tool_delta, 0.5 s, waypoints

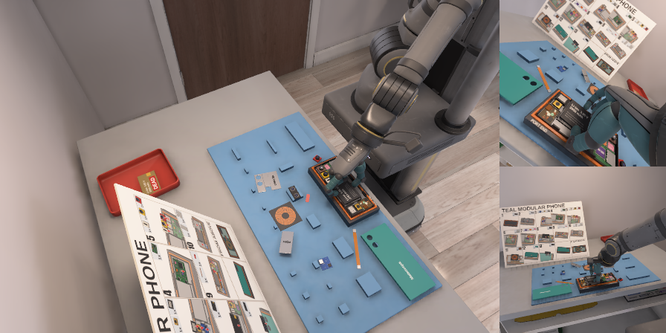R 171 639 391, 8 98 -19, -90 -2 -44, 23, tips 14 14 91, 14 63 92, 5 37 53. Base. Camera 1490, -3 81 59, 100 4 0

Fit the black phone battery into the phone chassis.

R500499504500495500485t500506499i501492498m500500500 B500500500
